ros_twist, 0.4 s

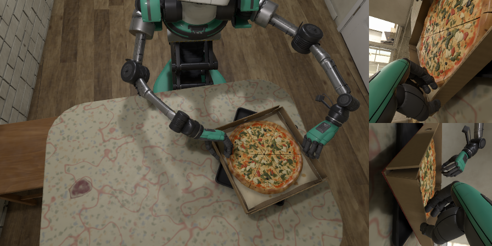R 741 44 819, 70 33 -64, -32 94 13, 19, tips 15 27 124, 21 61 125, 3 60 124, -13 61 122, -28 61 110. L 751 394 821, 50 9 -86, -31 95 -7, 18, tips 15 -27 124, 23 -60 125, 4 -61 125, -13 -62 122, -28 -61 110. Camera 1021 -135 1725, -42 4 -90, 7 100 1

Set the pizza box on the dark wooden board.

right_twist: {linear: {x: -0.045, y: -0.020, z: 0.156}, angular: {x: 0.00, y: 0.00, z: 0.00}}
right_gripper: {position: 0.030}
right_thumb: {thumb_x: 0.000, thumb_y: 0.014, thumb_z: 0.000}
right_index: {index_x: -0.002, index_y: -0.006, index_z: 0.004}
right_middle: {middle_x: 0.002, middle_y: 0.009, middle_z: 0.002}
right_ring: {ring_x: 0.000, ring_y: 0.004, ring_z: 0.000}
right_little: {little_x: 0.003, little_y: 0.004, little_z: 0.000}
left_twist: {linear: {x: -0.047, y: -0.011, z: 0.156}, angular: {x: 0.00, y: 0.00, z: 0.00}}
left_gripper: {position: 0.030}
left_thumb: {thumb_x: 0.000, thumb_y: -0.008, thumb_z: 0.001}
left_index: {index_x: -0.002, index_y: -0.004, index_z: 0.001}
left_middle: {middle_x: 0.000, middle_y: -0.011, middle_z: 0.001}
left_ring: {ring_x: 0.002, ring_y: -0.002, ring_z: 0.000}
left_little: {little_x: 0.003, little_y: -0.003, little_z: 0.000}
